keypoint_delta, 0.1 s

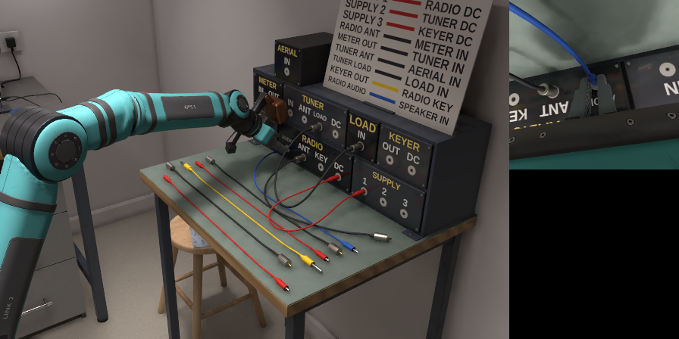R 67 640 1420, 61 68 41, -56 1 83, 11. Camera 688, 0 45 89, 100 1 0

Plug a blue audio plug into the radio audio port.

R510502507494499508506499491
